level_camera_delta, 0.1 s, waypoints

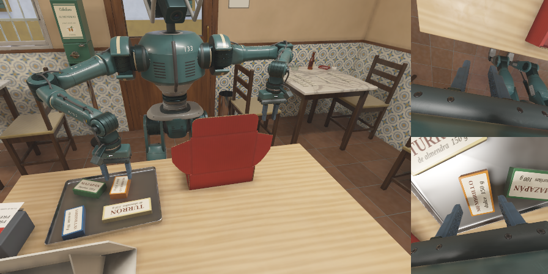R -303 548 603, 0 100 -1, -99 0 -11, 66. L 281 455 884, -1 100 0, -98 -1 -20, 34. Base. Camera 1474, 1 54 84, 100 -1 0

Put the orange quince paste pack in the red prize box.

R500513497499499499500 L500500500499500499500 B500499500
